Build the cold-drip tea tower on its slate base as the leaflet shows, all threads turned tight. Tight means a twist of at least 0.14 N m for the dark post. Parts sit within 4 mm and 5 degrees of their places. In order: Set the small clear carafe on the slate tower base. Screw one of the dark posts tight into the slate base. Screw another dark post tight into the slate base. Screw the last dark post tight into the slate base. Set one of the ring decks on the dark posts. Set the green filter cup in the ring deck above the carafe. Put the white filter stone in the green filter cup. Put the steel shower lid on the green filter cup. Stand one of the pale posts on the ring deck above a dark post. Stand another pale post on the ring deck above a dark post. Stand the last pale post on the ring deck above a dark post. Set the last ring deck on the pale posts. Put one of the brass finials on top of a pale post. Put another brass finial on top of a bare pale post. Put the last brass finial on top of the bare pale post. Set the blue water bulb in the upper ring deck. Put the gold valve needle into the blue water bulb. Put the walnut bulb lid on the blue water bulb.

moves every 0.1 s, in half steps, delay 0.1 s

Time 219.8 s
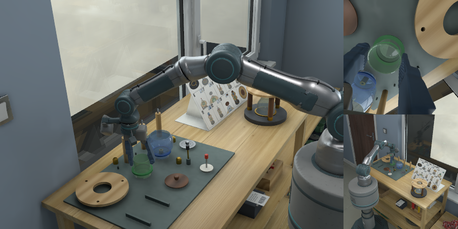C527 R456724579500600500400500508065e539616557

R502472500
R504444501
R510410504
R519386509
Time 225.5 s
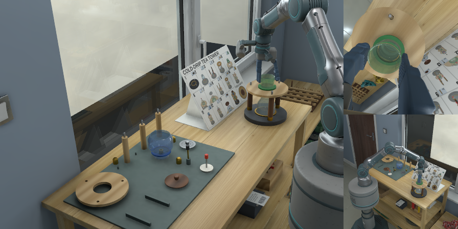C527 R595694692500600500400500508065e614587608

R500496498500500500511
hold
hold
hold
hold
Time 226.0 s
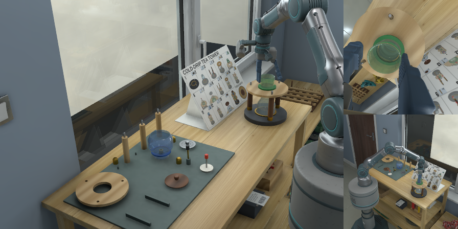C527 R595693692500600500400500508076e614587608

R498498498
R496496497
R496496497
hold
hold
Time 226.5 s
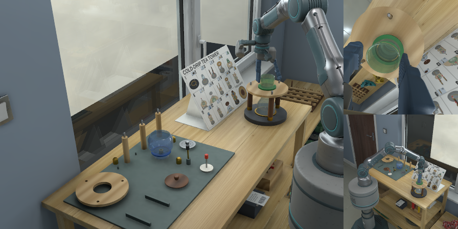C527 R594693692500600500400500508076e614587608

R501474496
R497450491
R488434478
R474438459500500500460
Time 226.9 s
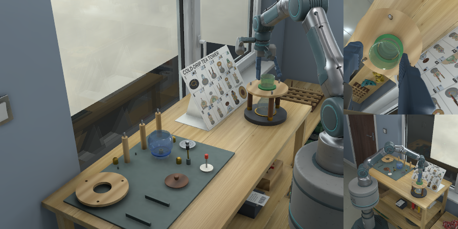C527 R594689692500600500400500508076e614585606

R457464432500500500460
R442494411500500500460
R434514398
R433520395500500500466
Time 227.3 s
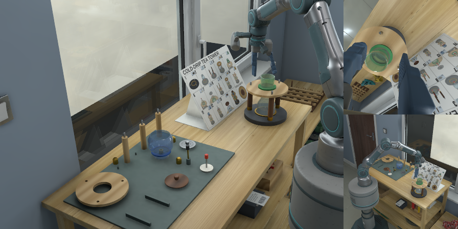C527 R585681679500600501400500508060e611576596

R435522396
R435522396
R432522397
R432522397
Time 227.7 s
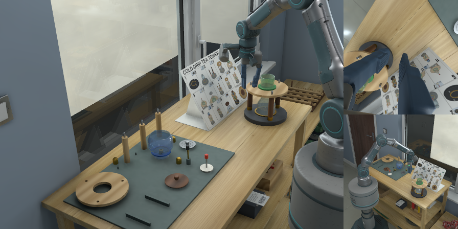C527 R571686657500600501400500508026e606569584

R432522397
R435522396498500502500
R435522396
R433522395
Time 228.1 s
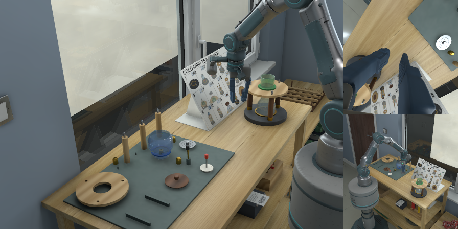C527 R557692635500600501400500508026e600566575

R433522395
R432522397
R432522397
R433524395
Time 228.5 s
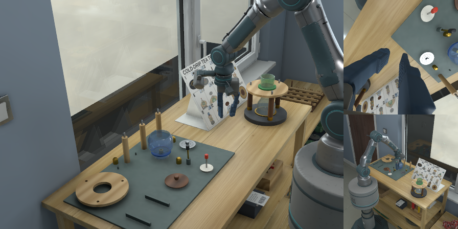C527 R540697611500600501400500508026e591566565

R433524395
R434526401
R447538418
R461550441
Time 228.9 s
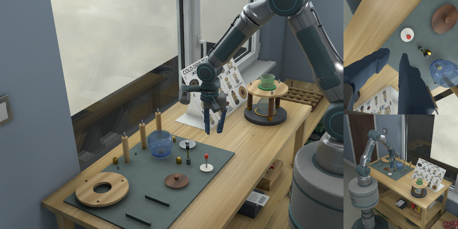C527 R526703590501600501400501508026e582569558

R479554468
R493546491
R502526500498500502500
hold
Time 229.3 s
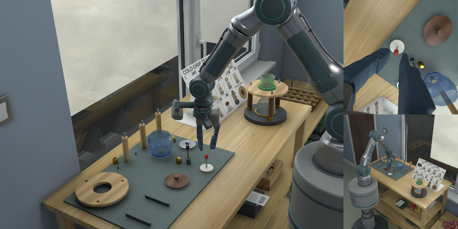C527 R522713584501600501400501508026e575573559

R502498500
hold
hold
hold
R504498503
